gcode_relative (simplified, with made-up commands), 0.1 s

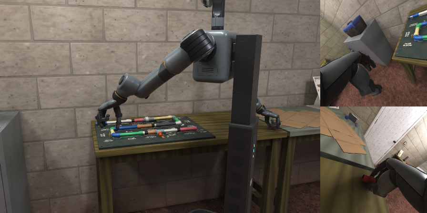R -223 -423 18, -23 -7 -97, -94 -26 24, 8, tips 17 34 122, 25 68 125, 6 49 123, -13 41 59. L 386 456 184, 0 1 -100, -99 -14 0, 56, tips 16 -11 123, 27 -83 124, 6 -83 124, -13 -40 67. Base. Camera -359 1380 543, 46 -86 -23, -88 -47 0

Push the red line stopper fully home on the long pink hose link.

T1 G91 G1 X0.0 Y0.0 Z0.0 A0.0 B0.0 C0.0 S0.6
T2 G91 G1 X0.0 Y0.0 Z0.0 A0.0 B0.0 C0.0 S56.4
